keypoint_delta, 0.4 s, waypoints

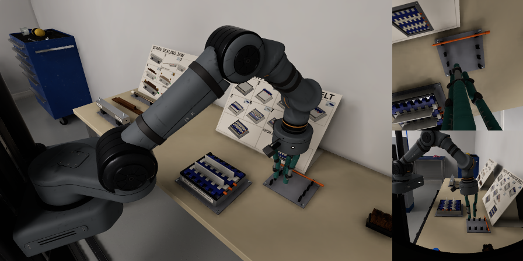R 279 530 539, 8 99 8, 96 -5 -26, 24. Base. Camera 589, 0 55 84, 100 1 0

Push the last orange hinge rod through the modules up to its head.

R579503521517498515517493515 B500500500
